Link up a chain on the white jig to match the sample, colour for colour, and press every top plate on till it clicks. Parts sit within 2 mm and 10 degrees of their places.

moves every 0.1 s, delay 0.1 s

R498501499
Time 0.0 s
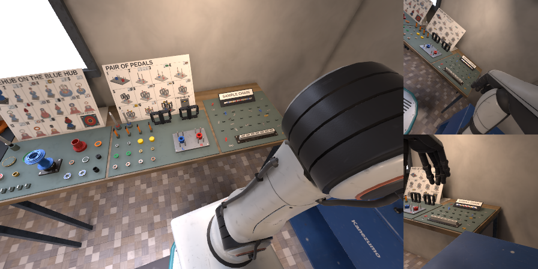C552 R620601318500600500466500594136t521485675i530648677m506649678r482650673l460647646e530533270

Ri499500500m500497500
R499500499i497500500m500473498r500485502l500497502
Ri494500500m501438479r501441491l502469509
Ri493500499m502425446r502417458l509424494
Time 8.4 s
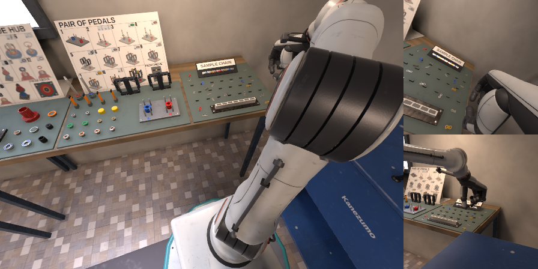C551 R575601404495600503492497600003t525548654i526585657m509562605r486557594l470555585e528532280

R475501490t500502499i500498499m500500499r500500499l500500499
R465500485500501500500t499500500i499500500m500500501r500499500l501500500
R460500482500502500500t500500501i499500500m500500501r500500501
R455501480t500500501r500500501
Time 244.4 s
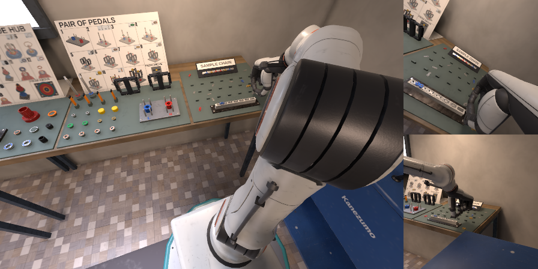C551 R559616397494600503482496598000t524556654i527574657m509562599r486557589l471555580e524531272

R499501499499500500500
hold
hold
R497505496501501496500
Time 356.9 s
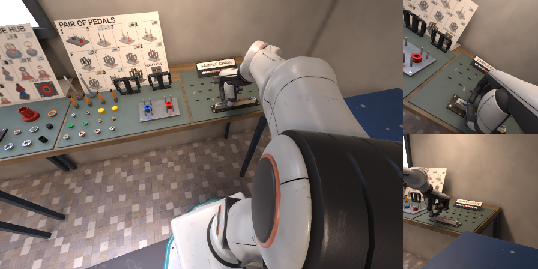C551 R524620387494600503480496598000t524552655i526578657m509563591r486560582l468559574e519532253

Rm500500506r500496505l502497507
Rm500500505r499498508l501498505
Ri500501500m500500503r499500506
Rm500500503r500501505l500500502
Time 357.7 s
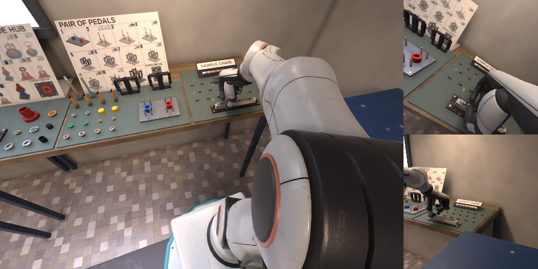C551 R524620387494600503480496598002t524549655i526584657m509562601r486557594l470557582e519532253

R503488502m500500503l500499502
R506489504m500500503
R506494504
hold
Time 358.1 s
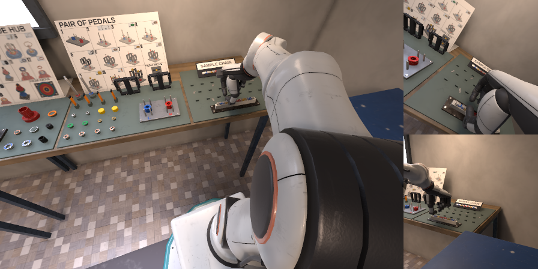C551 R527615388494600503480496598002t524549655i526584657m509562605r486557594l469556584e519532254

hold
hold
R490500507500496500500t500498500i499503500
R480500515500491500500t500497500
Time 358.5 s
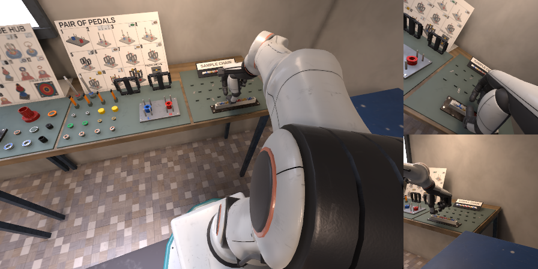C551 R526615389494600503478496598003t524549655i525585657m509562605r486557594l469556584e519532256

R473501522500486500500
R468501525500484500500
R467501526500483500500
R466501527500483501500
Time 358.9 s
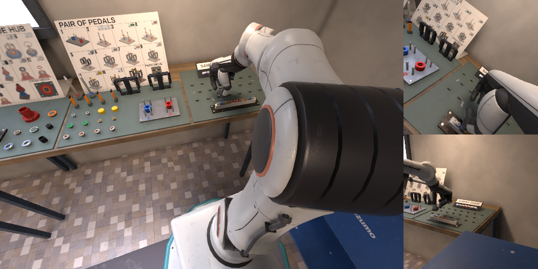C551 R513615400495600500456498590006t524546655i525587657m509562605r486557594l469556584e521531270

R467501527500483501500
R468502526501483501500
R469505524501483501500
R472510521501485502500
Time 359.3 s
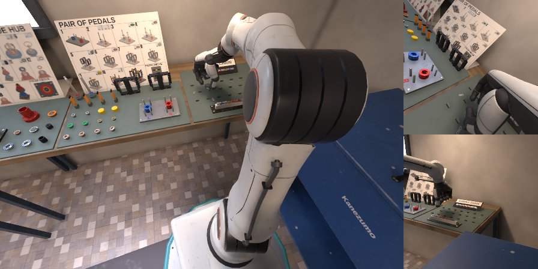C551 R500616411495600498435498576006t524546655i525587657m509562605r486557594l469556584e522533287

R480514516501489502500
R487515509501492501500
R493509503
hold
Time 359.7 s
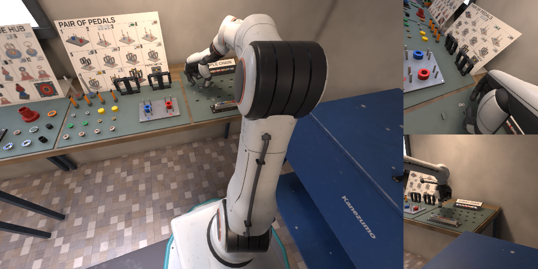C551 R494622416495600498425497567006t524546655i525587657m509562605r486557594l469556584e521536297

hold
hold
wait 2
R500500499
hold
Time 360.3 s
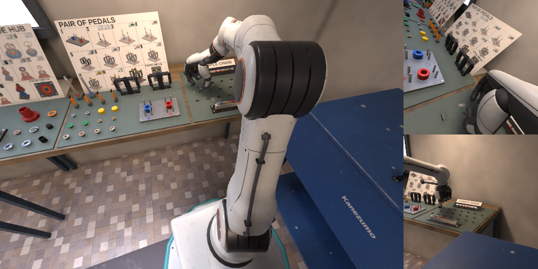C551 R494621417494600499426497567006t524546655i525587657m509562605r486557594l469556584e521536296

hold
hold
R496504496
R492508494
R491511494
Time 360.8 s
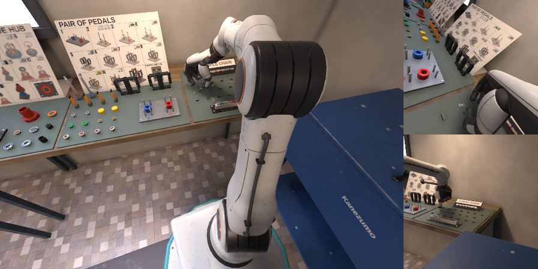C551 R493622416494600499426497567006t524546655i525587657m509562605r486557594l469556584e521536296

R492512495
R494512496
R496512497
R499509498
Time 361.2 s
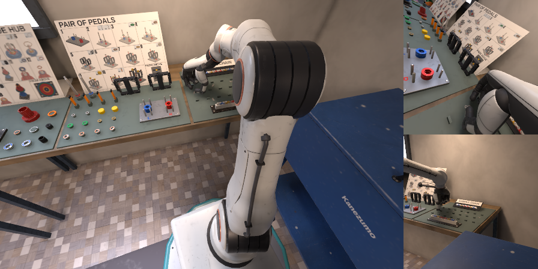C551 R490627414494600499426497567006t524546655i525587657m509562605r486557594l469556584e521536296

R500506499
R499503499
R499503499
hold
hold
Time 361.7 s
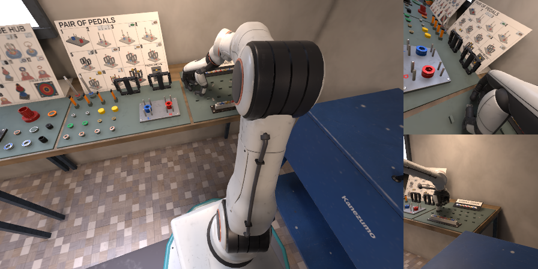C551 R490629415494600499426496567006t524546654i525586657m509562605r486557594l469556584e520536296

Rt500506500i501495500
hold
Ri500495500
Rt500503500i500495500
hold
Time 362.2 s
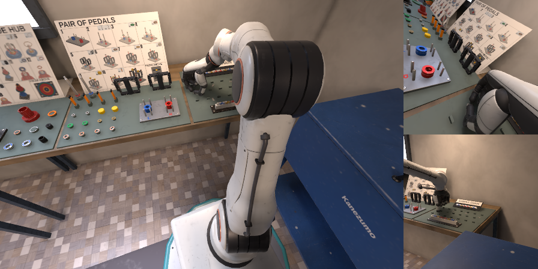C551 R490629415494600499426496567000t524552654i526581656m509562605r486557594l469556584e520536297

Rt500502500i500496500
Rt500503501i500496501
Ri500496501
Rt500504500
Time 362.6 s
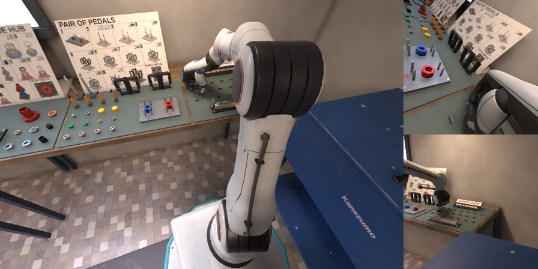C551 R490629415494600499426496567000t524555655i526577657m509562605r486557594l469556584e521536297

Rt500501499i500499499r500500499l501500500
Rt501503497i501497497m500500496r500500496l501501497
Rl501501496
Ri501496498m500500495r500500496
Rt500504499m500500495r500500496l501501497
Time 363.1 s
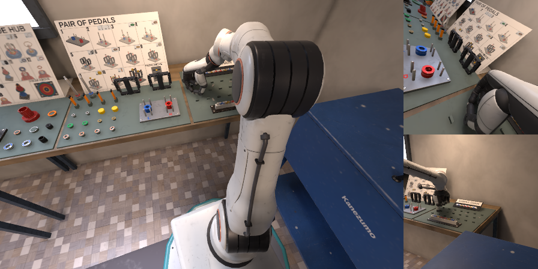C551 R490629415494600499426496567000t525555654i527577656m509562601r486557590l470557581e521536297

Ri500496499r500500496l501501497
Rm500500496r500501496l500501497
Rm500500496r500501496l500501497
hold
